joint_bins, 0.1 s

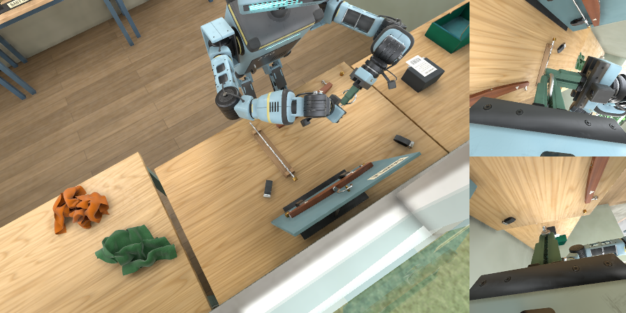R joints 126 22 -76 71 -57 78 -49, 578 -4 223, -13 69 -72, -98 -18 0, 4. L joints 115 29 -58 90 101 -74 -109, 572 24 242, 13 -73 -67, 13 -66 74, 4. Torso joints 356. Base. Camera 976 -520 1074, -43 9 -90, 44 89 -12

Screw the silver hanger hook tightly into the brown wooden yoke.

128 128 128 128 128 128 128 50 128 128 128 128 128 128 128 1 128 128 128 128
